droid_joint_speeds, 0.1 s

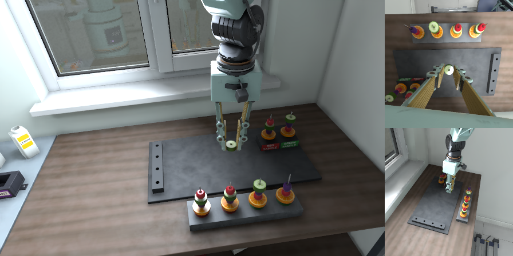R joints 18 45 103 2 32 -43, 770 -237 159, 0 1 -100, -39 92 1, 31. Torso joints 234. Base. Camera 218 -412 659, 69 38 -61, 43 -90 -7

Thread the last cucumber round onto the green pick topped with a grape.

[0.28, -0.03, -0.05, -0.06, 0.06, -0.46, 0.85, 0.000, 0.000, 0.000, 0.00]
